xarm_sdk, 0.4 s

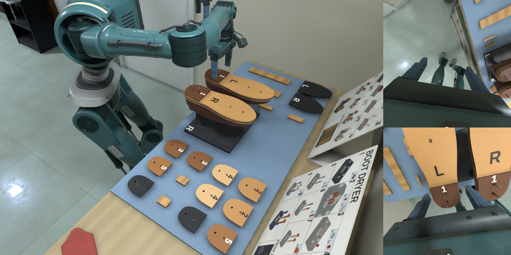R 444 -74 209, 2 -1 -100, -56 -83 0, 85. L 378 230 279, 1 1 -100, 30 -95 0, 92. Base. Camera 348 -972 786, -1 72 -70, 100 1 0
right.set_servo_cartesian([444.4, -74.0, 208.9, -179.8, -1.2, -34.1])
right.set_gripper_position(659)
left.set_servo_cartesian([377.6, 230.1, 279.4, -179.8, -0.8, 17.3])
left.set_gripper_position(712)
base.move(0.0, 0.0, 0.0)

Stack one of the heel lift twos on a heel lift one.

right.set_servo_cartesian([452.4, -160.6, 225.8, -179.8, -1.2, -34.2])
left.set_servo_cartesian([377.6, 229.7, 279.5, -179.7, -0.9, 17.3])
